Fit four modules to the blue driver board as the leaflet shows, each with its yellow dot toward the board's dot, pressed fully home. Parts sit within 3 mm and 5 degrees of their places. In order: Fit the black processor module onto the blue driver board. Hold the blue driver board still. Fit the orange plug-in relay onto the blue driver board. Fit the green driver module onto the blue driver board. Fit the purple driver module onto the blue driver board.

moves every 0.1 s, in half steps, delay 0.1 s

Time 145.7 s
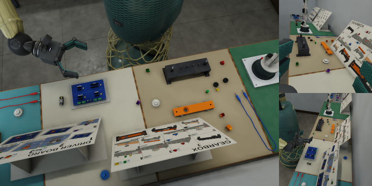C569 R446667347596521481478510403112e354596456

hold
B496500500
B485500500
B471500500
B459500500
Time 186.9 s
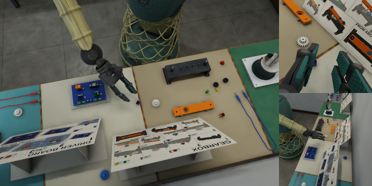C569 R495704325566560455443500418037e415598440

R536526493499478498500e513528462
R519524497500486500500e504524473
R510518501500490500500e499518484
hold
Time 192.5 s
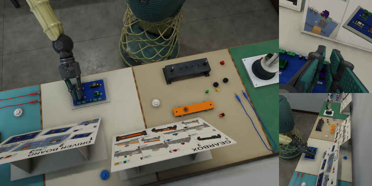C569 R429712329517560422402500479012e372617466

R502504499
R507506500
hold
R506506501
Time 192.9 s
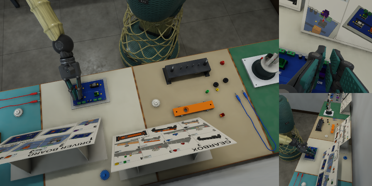C569 R429712329516560421402500479012e372618466

R502512499
R500518500
R500522500
R502526499
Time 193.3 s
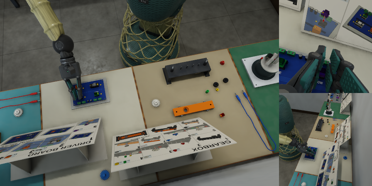C569 R429713329517559421402500479012e370620466

hold
R502518499
hold
hold
R502510499
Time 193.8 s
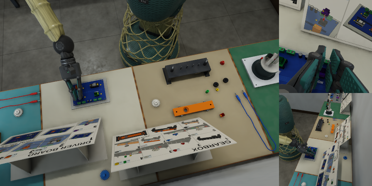C569 R429714329517559421402500479012e370621466

R502504499503500501513
R502502499
hold
hold
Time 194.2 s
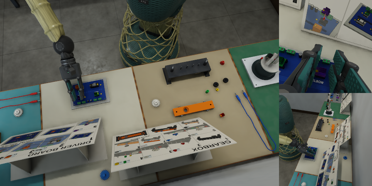C569 R429714328517560422402500479025e371619465

hold
hold
R501480502
R501456504
R499430520e543418531
